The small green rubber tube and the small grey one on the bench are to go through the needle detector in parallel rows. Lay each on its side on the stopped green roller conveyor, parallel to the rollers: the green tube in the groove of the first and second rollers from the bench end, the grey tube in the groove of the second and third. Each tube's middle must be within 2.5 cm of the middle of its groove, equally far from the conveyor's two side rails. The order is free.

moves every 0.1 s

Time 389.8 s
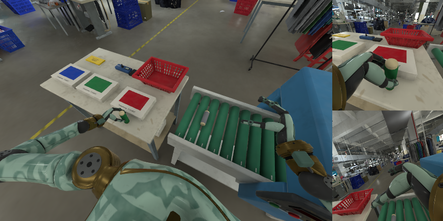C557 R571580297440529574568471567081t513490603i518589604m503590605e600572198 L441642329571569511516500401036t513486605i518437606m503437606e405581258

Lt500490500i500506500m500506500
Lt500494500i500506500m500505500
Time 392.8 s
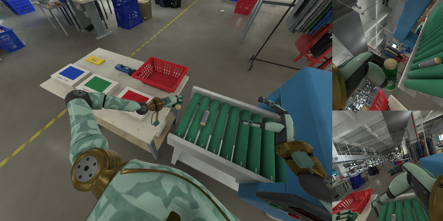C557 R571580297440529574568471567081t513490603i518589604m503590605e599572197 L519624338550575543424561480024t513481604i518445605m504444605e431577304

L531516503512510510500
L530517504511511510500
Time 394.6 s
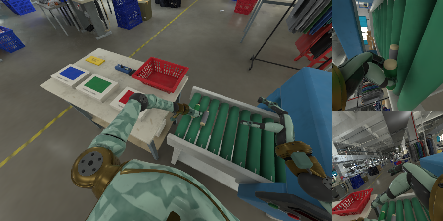C557 R570580297440529574568471567081t513490603i518589604m503590605e598572197 L547656343536573559411507545024t513481604i518445605m504444605e474588311

L498502497
L498507496
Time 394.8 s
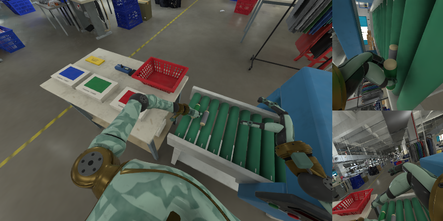C557 R570580297440529574568471567081t513490603i518589604m503590605e598572197 L547656343536573559411507545024t513481604i518445605m504444606e475589311

L498511496
L497511496
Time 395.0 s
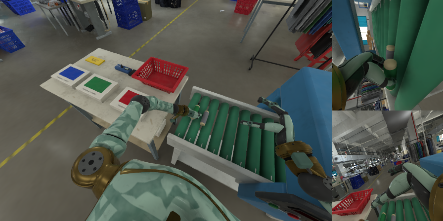C557 R570580297440529574568471567081t513490603i518589604m503590605e598572197 L547659343535573559411507545024t513481605i518445605m504444606e475590310

L497509497
L498506497t501486497
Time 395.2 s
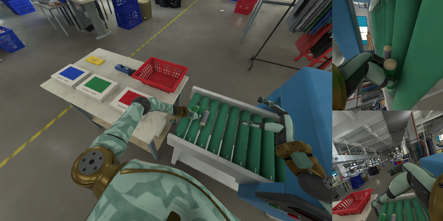C557 R570580297440529574568471567081t513490603i518589604m503590605e598572197 L547661343536573559411507545024t513481605i518445605m504444606e476592310

L498503497
hold
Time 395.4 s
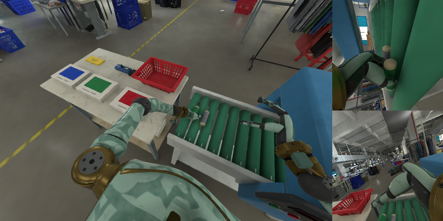C557 R570580297440529574568471567081t513490603i518589604m503590605e598572197 L547662342536573559411507545024t513481605i518445605m504444606e477593309

hold
hold
L498499498
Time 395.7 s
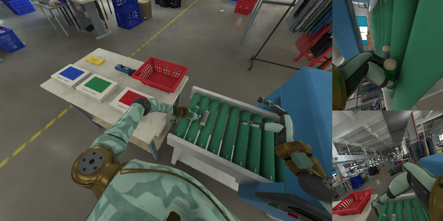C557 R570580297440529574568471567081t513490603i518589604m503590605e598572197 L547662342535573559411507545024t513481605i518445605m504444606e477593309

Lt501491498i499505498m500504498
Lt500498500i500501500m500501500
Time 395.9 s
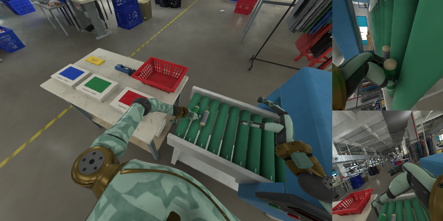C557 R570580297440529574568471567081t513490603i518589604m503590605e598572197 L547662342535573559411507545025t513482605i518445605m504444605e477593309

Lt500501500i500499500m500499500
Lt500502500i500498500m500497500
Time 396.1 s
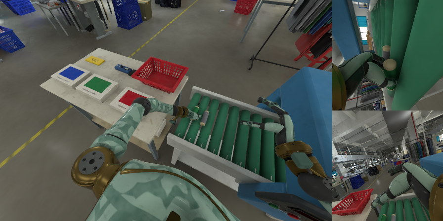C557 R570580297440529574568471567081t513490603i518589604m503590605e598572197 L547662342535573559411507545028t513483605i518443605m504442606e477593309

Lt500503500i500497500m500496500
Lt500505500i500493500m500494500
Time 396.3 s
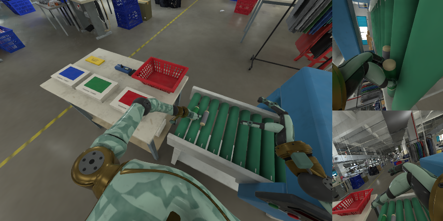C557 R570580297440529574568471567081t513490603i518589604m503590605e598572197 L547662342536573559411507545031t513485605i518442605m504440606e477593309

Lt500506500i500492500m500493500
Lm500495500
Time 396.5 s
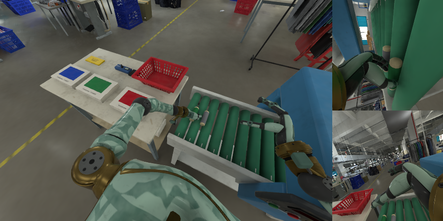C557 R570580297440529574568471567081t513490603i518589604m503590605e598572197 L547662343536573559411507545038t512488605i518437605m504436606e477593309

Lt500504500
Li500497500
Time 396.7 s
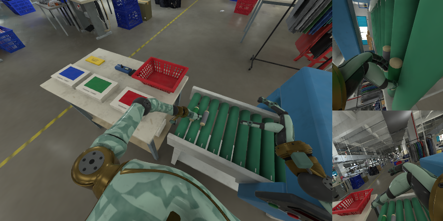C557 R570580297440529574568471567081t513490603i518589604m503590605e598572197 L547662343536573559411507545041t512489605i518435605m504434606e477593310

L498498498
L498491498t501502499
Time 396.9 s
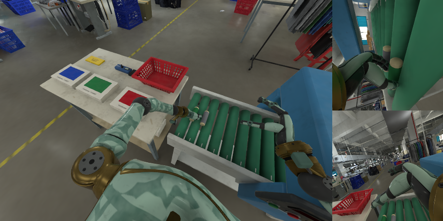C557 R570580297440529574568471567081t513490603i518589604m503590605e598572197 L547662343535573559411507545043t512490605i518434605m504434606e477592310

L496482498500501500500t501499499i499500500
L492473498500502499500t500497500i500501500
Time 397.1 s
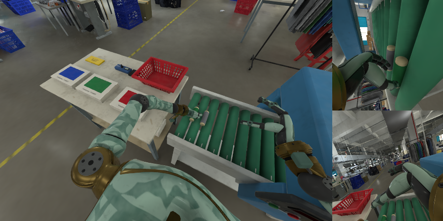C557 R570580297440529574568471567081t513490603i518589604m503590605e598572197 L546656343536573558412507546043t513490604i518434605m504434606e475589310

L487467498499503497500i500501500
L479461499499503496500
